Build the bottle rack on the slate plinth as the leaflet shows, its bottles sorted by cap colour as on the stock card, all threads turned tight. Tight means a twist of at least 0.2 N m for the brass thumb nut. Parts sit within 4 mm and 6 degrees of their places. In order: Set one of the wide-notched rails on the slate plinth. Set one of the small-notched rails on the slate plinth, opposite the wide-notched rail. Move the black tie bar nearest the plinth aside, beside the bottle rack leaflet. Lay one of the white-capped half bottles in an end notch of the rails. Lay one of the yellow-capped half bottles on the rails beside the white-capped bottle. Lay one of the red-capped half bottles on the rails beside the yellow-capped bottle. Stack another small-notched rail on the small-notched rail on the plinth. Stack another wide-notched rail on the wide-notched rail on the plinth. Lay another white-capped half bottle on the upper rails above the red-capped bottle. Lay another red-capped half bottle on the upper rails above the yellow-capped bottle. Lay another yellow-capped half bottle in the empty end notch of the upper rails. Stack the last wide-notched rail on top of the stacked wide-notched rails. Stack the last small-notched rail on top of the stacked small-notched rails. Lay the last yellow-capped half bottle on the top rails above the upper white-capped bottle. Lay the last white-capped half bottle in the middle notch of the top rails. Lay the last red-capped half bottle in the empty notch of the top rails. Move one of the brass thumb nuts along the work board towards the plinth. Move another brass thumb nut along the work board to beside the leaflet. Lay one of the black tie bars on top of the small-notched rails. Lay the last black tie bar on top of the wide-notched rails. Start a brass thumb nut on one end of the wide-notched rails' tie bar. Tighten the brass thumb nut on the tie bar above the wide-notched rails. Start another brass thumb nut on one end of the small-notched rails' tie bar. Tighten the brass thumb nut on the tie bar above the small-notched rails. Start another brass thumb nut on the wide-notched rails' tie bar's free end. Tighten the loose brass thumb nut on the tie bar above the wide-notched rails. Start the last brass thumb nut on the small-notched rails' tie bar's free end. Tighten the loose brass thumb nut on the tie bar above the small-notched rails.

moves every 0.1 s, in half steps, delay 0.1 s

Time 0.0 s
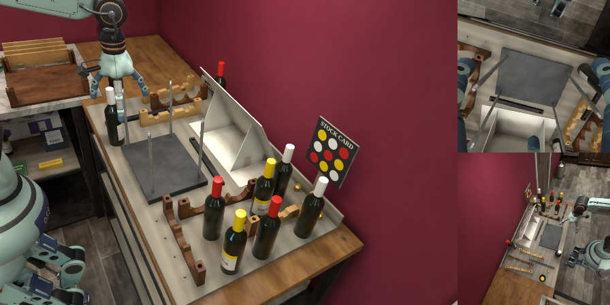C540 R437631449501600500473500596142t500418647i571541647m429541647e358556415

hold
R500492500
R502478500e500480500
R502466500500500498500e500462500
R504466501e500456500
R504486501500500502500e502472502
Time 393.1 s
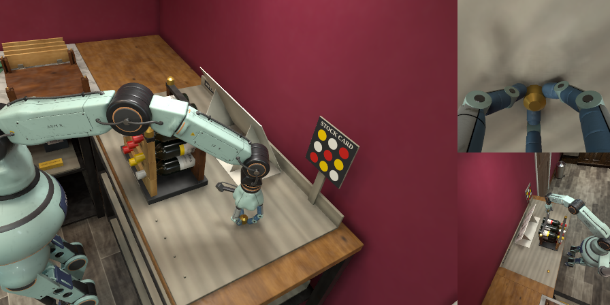C540 R534711415501600500570500572020t500483646i517509646m484509646e453616417

Rt500511495i486492493m514492493
Rt500511495i485492492m515492492
Rt500512494m516491491
hold
hold
R500472500
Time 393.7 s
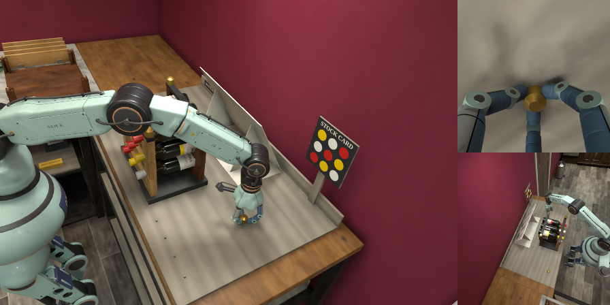C540 R534711415501600500570500572020t500483646i516510646m484509646e453616417

R498442502500498502500i484491491
R488418512499490504500
R478408525497480506500t500513494i483490490m518491490
R470400535497468508500t500515492i481488488m520490488
R463400540499456508500t500517491i479487486m522488486
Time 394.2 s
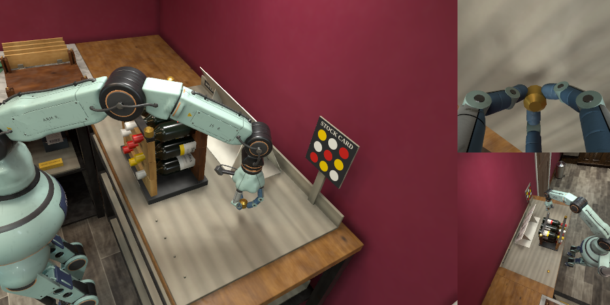C540 R530690420497600498559503581020t500483646i516509646m485509646e448603420

R459404542499448506500i477487486m523488486
R459408540499444504500t500518490i477487485m523488485
R461412538502442502500
R461416538502442502500
R459418538502444500500i476486484
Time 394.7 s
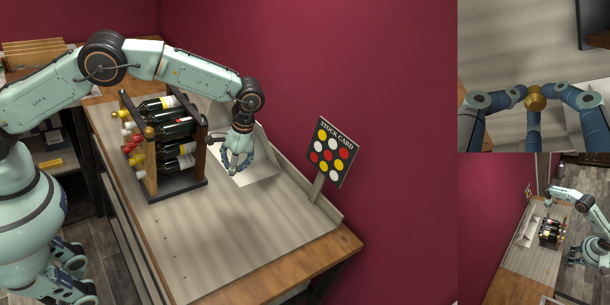C540 R518663431497600496505505600019t500484645i516509645m485509645e436585426

R459422540502444500500t500518490i475486484m524487485
R459424540502444498500
R459426542502442498500
R454430545502442498500
R449434552502442498500
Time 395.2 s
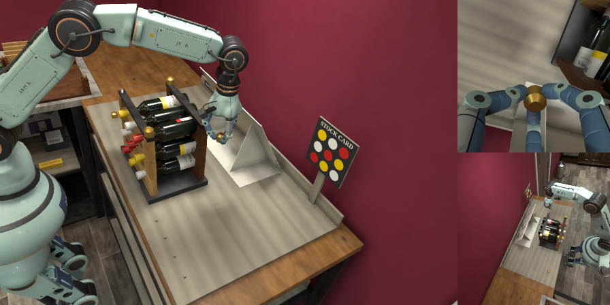C540 R506643443501600496453503588019t500484645i516509645m485509645e422571430

R445442560504448501500
R445456564504454501500
R460486548504468503500
R477512527502484502500
R492516509
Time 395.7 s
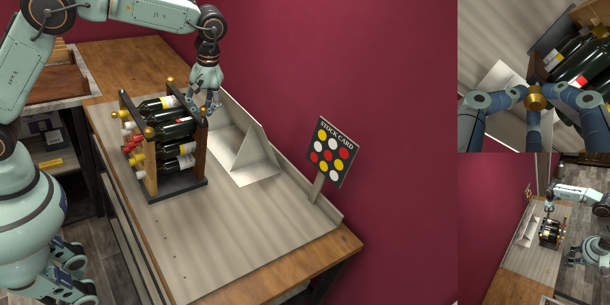C540 R496637455501600499429501570019t500484645i516509645m485509645e412564433

R500506502
hold
R500500500
hold
R502504502
R504508503502500500500
R502512502
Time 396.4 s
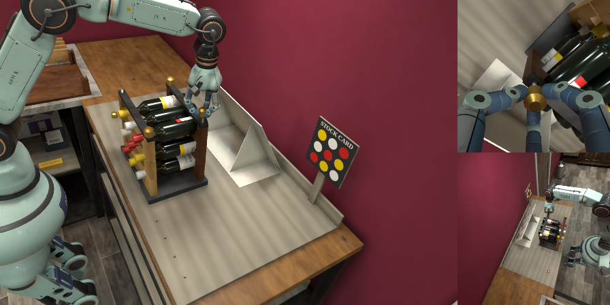C540 R496639455501600500429501570019t500484645i516509645m485509645e412564433

R500514500
R500512500m524488485
R500512500
R500512500
R500510500
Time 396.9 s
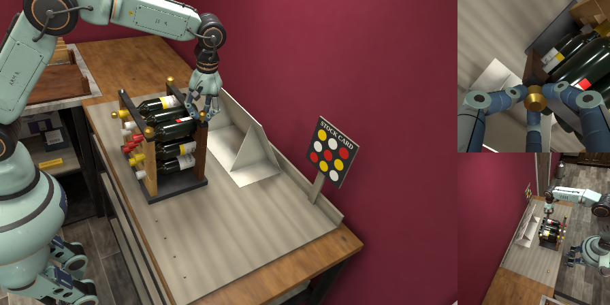C540 R496642455500600500429500570019t500484645i516509645m485509645e413565433

hold
hold
hold
hold
hold
R500500500500522500500
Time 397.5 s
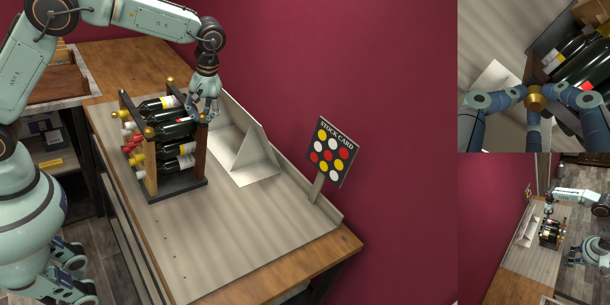C540 R496643455500600500429500570019t500484645i516509645m485509645e413565433

R500502500500564500500
R500504502500594500500
R500504502500604500500
R500506502500604502500
R500504502500604502500
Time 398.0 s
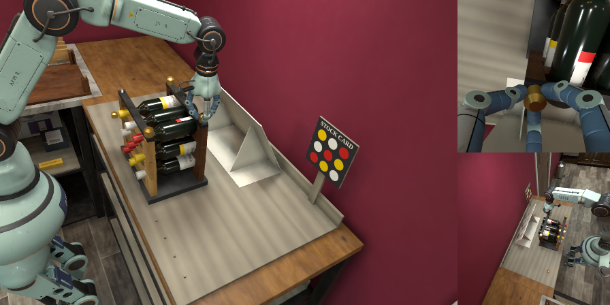C540 R496643455500600500501500600019t500483645i517509645m485509645e413565433

R502504502500604500500
R502504502500604500500i474487483
R502502502500604500500
R502502502500604500500
R502504502500604500500
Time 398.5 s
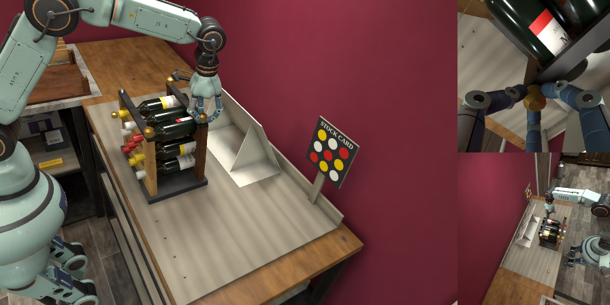C540 R496643455500600500588500548019t500483646i517508645m486508645e413565433

R504502503500604500500
R504502503500604500500t501520489i473487482
R504504503500604500500
R504504503500604500500
R504502503500604500500t501521489i473487482m525489484
